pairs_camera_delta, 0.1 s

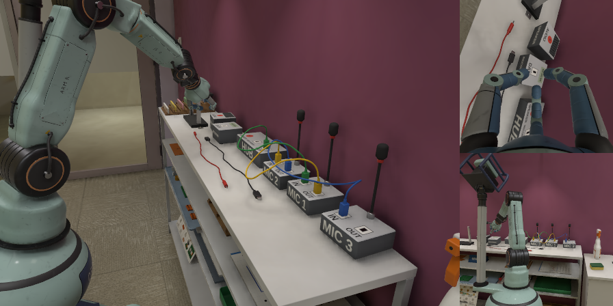R -91 -184 1238, 23 35 91, 87 -48 -3, 29, tips 0 -23 147, 19 11 147, -19 11 146. Base. Camera 424, 0 -94 -35

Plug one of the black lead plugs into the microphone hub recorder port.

position x=-4 y=+12 z=+14 rotation rx=+2.1 ry=+0.7 rz=+1.6 grip=+1 thumb thumb_x=+0 thumb_y=+0 thumb_z=+0 index index_x=+0 index_y=+0 index_z=+0 middle middle_x=+0 middle_y=+0 middle_z=+0 | base forward=+0 left=+0 turn_left=+0.0
